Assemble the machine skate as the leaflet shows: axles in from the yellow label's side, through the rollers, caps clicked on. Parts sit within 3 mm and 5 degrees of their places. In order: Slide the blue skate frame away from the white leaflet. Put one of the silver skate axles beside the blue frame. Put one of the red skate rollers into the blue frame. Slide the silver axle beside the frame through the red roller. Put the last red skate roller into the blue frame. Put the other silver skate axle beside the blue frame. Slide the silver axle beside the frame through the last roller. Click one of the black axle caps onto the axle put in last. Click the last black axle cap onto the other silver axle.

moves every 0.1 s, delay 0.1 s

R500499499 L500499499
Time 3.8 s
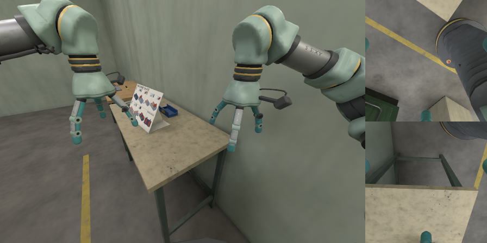C529 R538550329500600500401500488142t500418647i571541647m429541647e599519308 L442545331500600500599500512142t500582647i571459647m429459647e395508283

R500497498 L500497499
R500492498e499494501 L500492499e502494502
R500485498e499487501 L500485498e501487502
R500477499e499479501 L500477498e501479502
R500471499e498473500 L500471498e502474501
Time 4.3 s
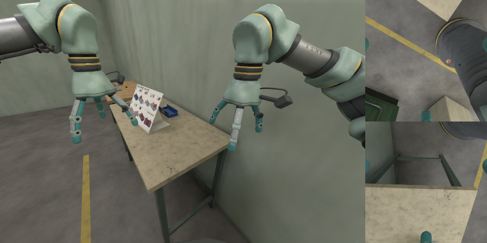C529 R538549329500600500401500488142t500418647i571541647m429541647e599519308 L442545331500600500599500513142t500582647i571459647m429459647e396508282

R500469499e498471500 L500469499e503472501
R500469498e498471500 L500469499e503472501
R500471499e498473501 L500472499e502474502
R500473499e498475501 L500473499e501475502
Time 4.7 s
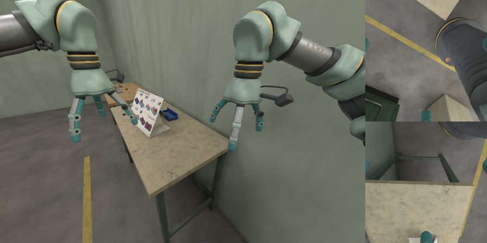C529 R538548329500600500401500488142t500418647i571541647m429541647e598518308 L442544331500600500599500512142t500582647i571459647m429459647e396507282

R499474499e498475502 L500474499e501475502
R499473499e499474501 L500472498e502474502
R500472498e499474501 L500473498e501474502
R500472498e499474501 L500472498e501474502
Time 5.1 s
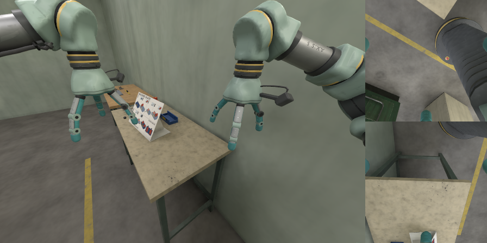C529 R538548329500600500401500488142t500418647i571541647m429541647e598518308 L442544331500600500599500513142t500582647i571459647m429459647e396507282

R500473498e499475502 L500473498e501475502
R500474499e499475502 L500474499e501475502
R500474499e499475502 L500474499e501476503
R500476499e500477502 L500477499e500477503
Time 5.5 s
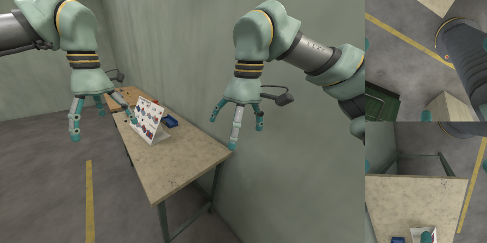C529 R538548329500600500401500488142t500418647i571541647m429541647e598518308 L442543331500600500599500513142t500582647i571459647m429459647e396507282

R500482499e500482503 L500482498e499482504
R500490498 L500490498
hold
hold
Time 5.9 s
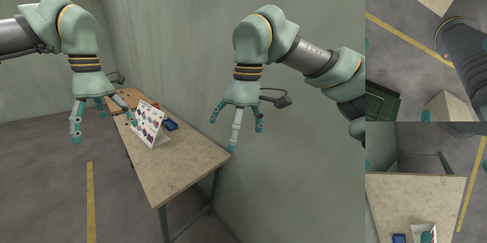C529 R538550329500600500401500488142t500418647i571541647m429541647e599519308 L442545331500600500599500512142t500582647i571459647m429459647e395508283

hold
hold
hold
hold
B502504500
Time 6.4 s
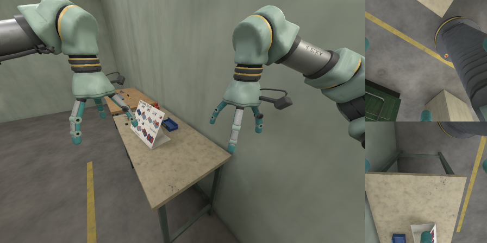C529 R538550329500600500401500488142t500418647i571541647m429541647e599519308 L442545331500600500599500513142t500582647i571459647m429459647e395508283

B507511501
B513520501
B519529502
B524537502
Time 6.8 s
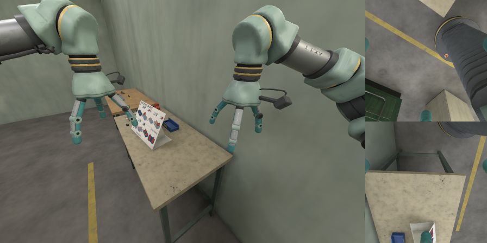C529 R537550329499600500401499488142t500418647i571541647m429541647e596519310 L442545331499600500599501512142t500582647i571459647m429459647e393508284

B528543502
B531549503
B534553503
B536556503
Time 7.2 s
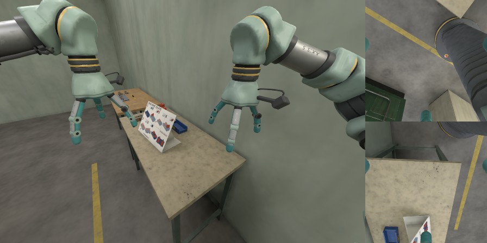C529 R537550329500600500401500488142t500418647i571541647m429541647e598519308 L441546331500600500599500513142t500582647i571459647m429459647e395508283

B537558503
B537558504
B536557504
B535555503
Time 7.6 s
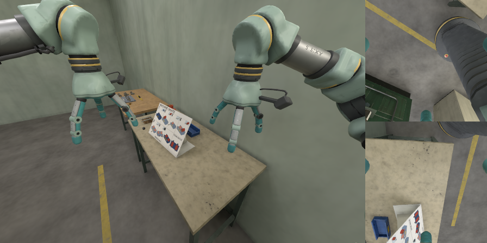C529 R538550329500600500401500488142t500418647i571541647m429541647e598519308 L442545331500600500599500512142t500582647i571459647m429459647e395508283

B533551503
B529546503
B525539502
B521532501
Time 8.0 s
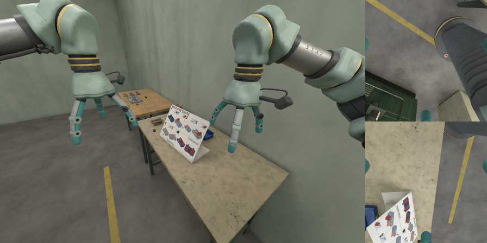C529 R538550329500600500401500488142t500418647i571541647m429541647e600519307 L442545330500600500599500513142t500582647i571459647m429459647e397508282

B516524502
B510516501
hold
B503502500
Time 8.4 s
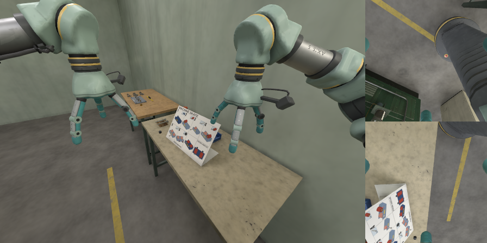C529 R539549328500600500401500488142t500418647i571541647m429541647e601519307 L443545330500600500599500513142t500582647i571459647m429459647e397508282

B506502501
R501499500 B512505501
B518508501
B523510501
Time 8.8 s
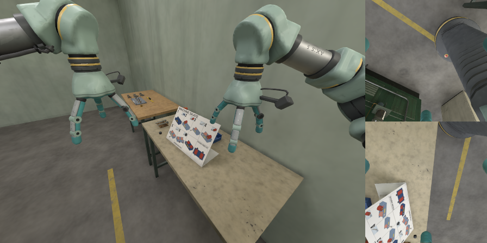C529 R538549329499600501401500488142t500418647i571541647m429541647e597519310 L442544331500600500599500512142t500582647i571459647m429459647e394508284

B528512502
B533514503
B537516503
B540517502
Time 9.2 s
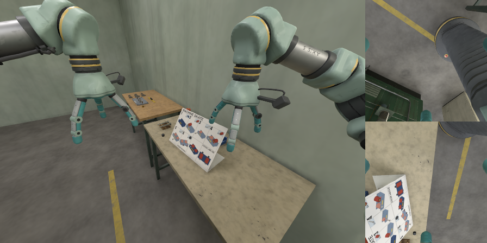C529 R538550330500600500401500488142t500418647i571541647m429541647e598519308 L442545331500600500599500513142t500582647i571459647m429459647e396508283

B544518502
L499499499 B547519503
B549521504
B551522504
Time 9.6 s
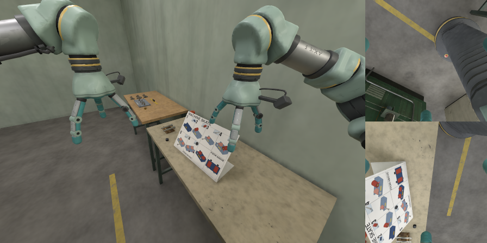C529 R538549329500600500401500488142t500418647i571541647m429541647e598519309 L442545331500600500599500513142t500582647i571459647m429459647e395508283

B553523504
B554523504
B554523503
B554522503
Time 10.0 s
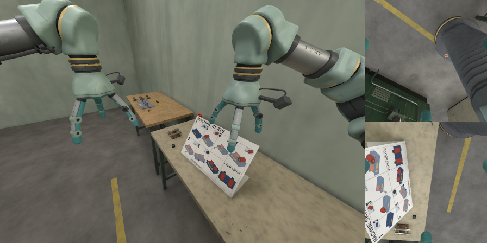C529 R538550329500600500401500488142t500418647i571541647m429541647e599519308 L442545331500600500599500513142t500582647i571459647m429459647e396508283

B553522504
B552522504
B550521503
B548520503
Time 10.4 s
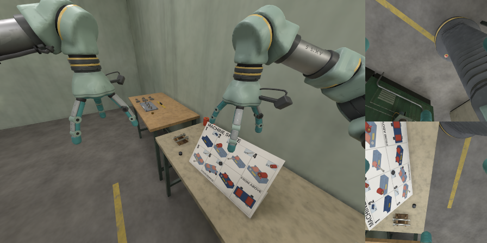C529 R538550329500600500401500488142t500418647i571541647m429541647e598519308 L442545331500600500599500513142t500582647i571459647m429459647e395508282

B544519503
B541518503
B537516503
B533514502
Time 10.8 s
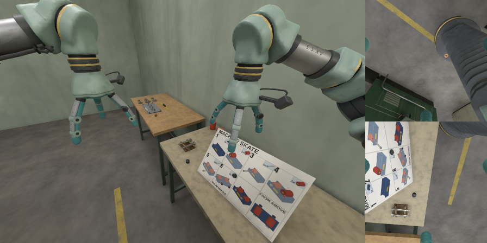C529 R538550329500600500401500488142t500418647i571541647m429541647e599519307 L442545330500600500599500513142t500582647i571459647m429459647e396508282

B529512502
B524510502
B518508501
B513506501
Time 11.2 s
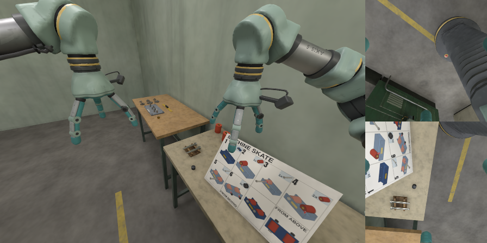C529 R538549329500600500401500488142t500418647i571541647m429541647e599519307 L442545330500600500599500513142t500582647i571459647m429459647e396508282

B508503500
hold
hold
hold
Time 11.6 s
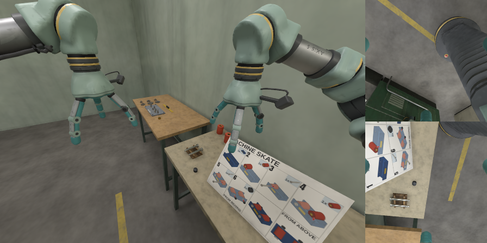C529 R538549328500600500401500488142t500418647i571541647m429541647e599519307 L442545330500600500599500513142t500582647i571459647m429459647e396508281

hold
hold
hold
hold
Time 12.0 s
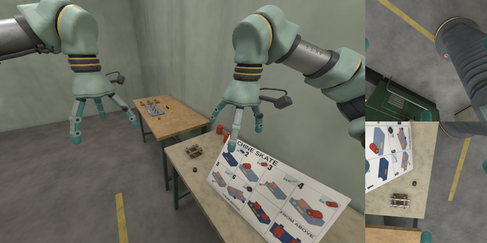C529 R538549329500600500401500488142t500418647i571541647m429541647e598519308 L442545331500600500599500513142t500582647i571459647m429459647e395508283

hold
hold
R515499502499501500500t500502500i499500500m501500500
R531500507498502500500t500505501i494496502m506496502
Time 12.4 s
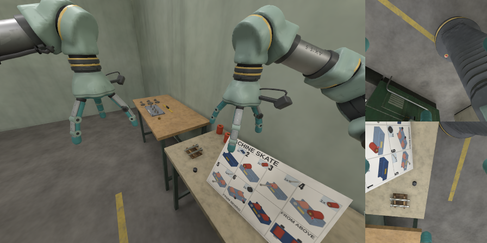C529 R538550329500600500401500488142t500418647i571541647m429541647e599519308 L442545331500600500599500513142t500582647i571459647m429459647e395508282

R550500512496504501500t500503500i498498500m502498500
R562501515495504501500t500504501i495497502m505497502e533498472
R570503517495505501500t500499499i501501499m499501499e532497469 L501499499
R572505518496505501500t500503501i495498501m505498501
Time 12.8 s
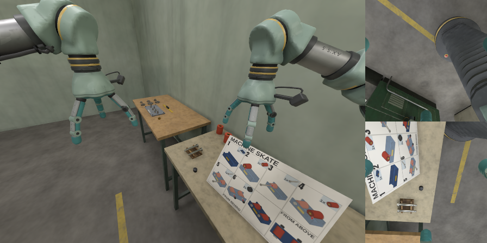C529 R552550333499600496400499491138t500423647i567538648m433538648e608519301 L442545331500600500599500513142t500582647i571459647m429459647e396508282

R571509519497504501500t500498500i503502499m497502499
R570512520498504501500t500499500i502501499m498501499
R568517521500503501500t500498499
R567520522502503501500
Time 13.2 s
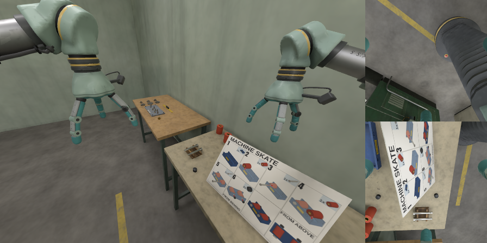C529 R577553340497600491400496496139t500422647i567539648m433539648e617520292 L442545331500600500599500513142t500582647i571459647m429459647e395508283

R566524522503503501500
R565527522504503501500
R562532522505503502500
R559536523507503502500
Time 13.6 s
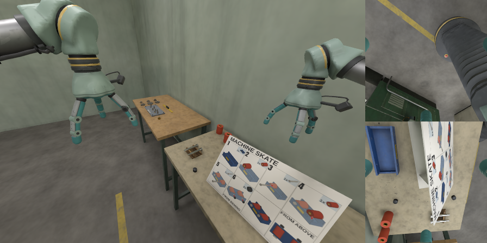C529 R601561349494600493400494500140t500422647i567539647m433539647e623526288 L442545331500600500599500513142t500582647i571459647m429459647e395508283

R555540523508502503500
R552544523510502503500
R547550523512502504500
R541555522514502504500
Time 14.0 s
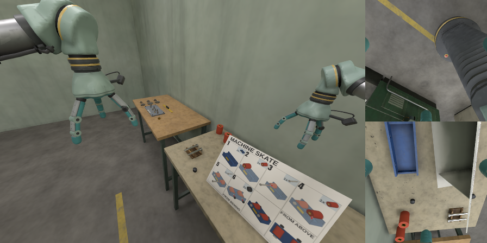C529 R621576357490599502401490502140t500422647i567539647m433539647e627535288 L442545331500600500599500513142t500582647i571459647m429459647e395508283

R530561520517501505500
R520565518519501506500
R507568515521500507500
R496569512521500508500
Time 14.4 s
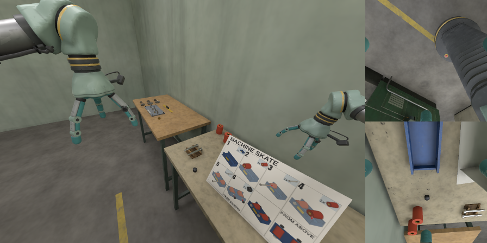C529 R633597365484597519401483501140t500422647i568539647m432539647e632549285 L442545331500600500599500513142t500582647i571459647m429459647e395508282

R487567510521500509500
R483563508520500509500
R483551506517500507500
R486538504513500505500
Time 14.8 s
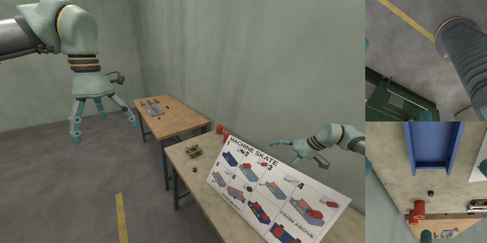C529 R631621371475588541403474495140t500422647i568539647m432539647e636561277 L442545331500600500599500513142t500582647i571459647m429459647e395508283

R490521502509500503500
hold
hold
hold
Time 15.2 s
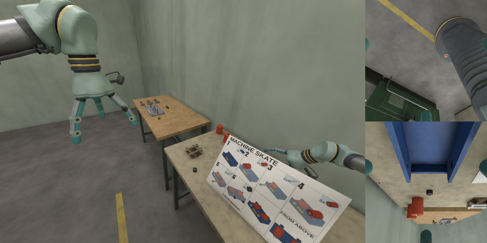C529 R628632372471581551405471491140t500422647i568539647m432539647e637565274 L442545331500600500599500513142t500582647i571459647m429459647e395508283

hold
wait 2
R497497499
R497496498
hold
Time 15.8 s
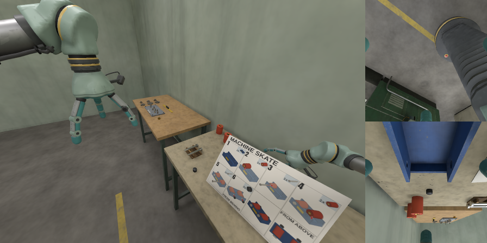C529 R628631372471581551405471491140t500422647i568539647m432539647e637565274 L442545331500600500599500513142t500582647i571459647m429459647e395508283

hold
hold
R499500498
R499510494
R499521490
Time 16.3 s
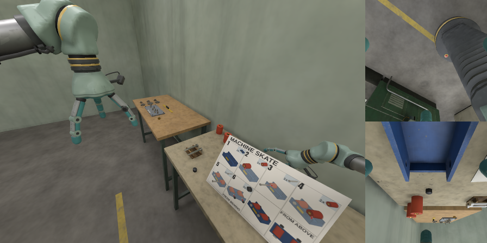C529 R628631372471581551405471491140t500422647i568539647m432539647e637565273 L442545331500600500599500513142t500582647i571459647m429459647e395508283

R499528490
R500527494
R499523497
R499518499500500500500
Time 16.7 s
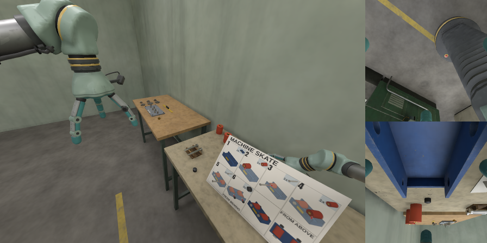C529 R628642370471581551405471491140t500422647i568539647m432539647e637568274 L442545331500600500599500513142t500582647i571459647m429459647e395508283

R499510499
hold
hold
R499498498
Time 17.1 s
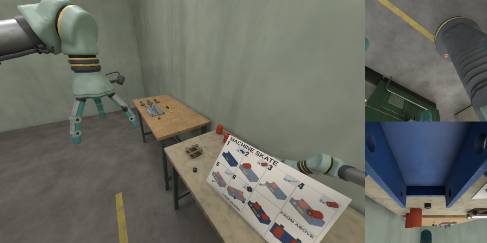C529 R628645369470581551405471491140t500422647i568539647m432539647e637570274 L442545331500600500599500513142t500582647i571459647m429459647e395508283

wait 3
Rt500505500i496498500m504498500
hold
Rt500505500
Rt500503500i497498500m503498500
Rt500502500i497498500m503498500
Rt500502500i497498500m503498500
Rt500502500i497498500m503498500
Rt500503500i497498500m503498500
Rt500503500i497498500m503498500
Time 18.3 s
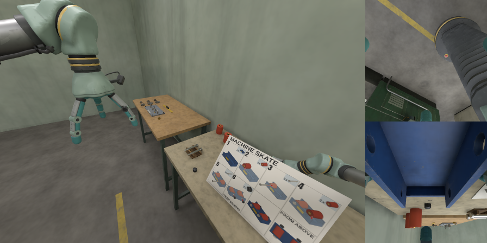C529 R628645369471581551405471491122t500430647i559534647m441534647e637570274 L442545331500600500599500513142t500582647i571459647m429459647e395508283

Rt500503500i497498500m503498500
Rt500503500i497498500m503498500
Rt500503500i497498500m503498500
Rt500498500i497498500m503498500
Ri501501500m503498500
Rm504498500
hold
Rm504498500
Rm504498500
